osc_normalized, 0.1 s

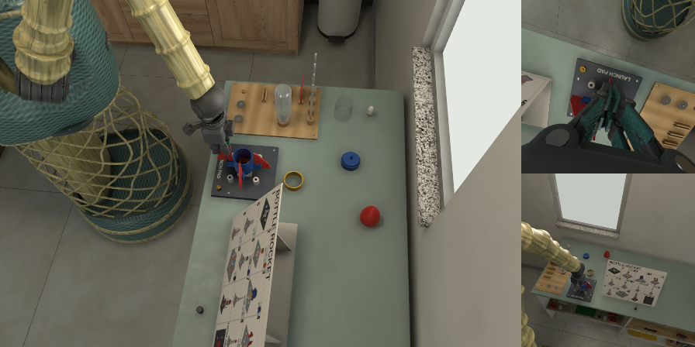R 504 -409 135, 0 2 -100, 28 96 2, 3. Base. Camera 577 -1101 1236, 2 47 -88, 99 -16 -6

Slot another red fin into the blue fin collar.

[-0.001, 0.003, -0.011, -0.006, 0.003, -0.007, 1.00, 0.000, 0.000, 0.000]
